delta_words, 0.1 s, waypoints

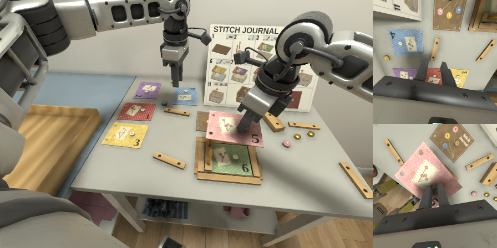R 145 289 280, -13 98 12, 66 0 75, 14. L -30 290 487, 0 100 0, -26 0 -96, 30. Base. Head 25 46. Camera 438, 0 72 70, 100 0 0

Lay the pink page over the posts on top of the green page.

R right 14 down 11 near 1 ccw 2 close 14 L left 1 B500500500 E496499
